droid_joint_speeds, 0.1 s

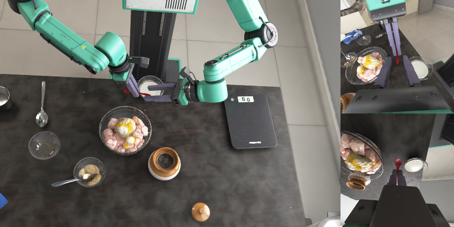R joints 90 60 -101 116 -87 59 -22, 374 -69 105, 10 36 -93, -97 25 -1, 4. L joints 33 43 -43 115 104 -68 118, 385 -24 120, -19 -85 -48, -96 27 -9, 34. Torso joints 695. Camera 997 -97 1170, -45 12 -88, 2 99 12

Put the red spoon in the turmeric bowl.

[-0.01, 0.36, 0.03, 0.10, 0.08, 0.01, -0.20, 1.00, 0.04, 0.31, 0.33, 0.01, 0.41, -0.26, -0.10, 0.58, 0.000]
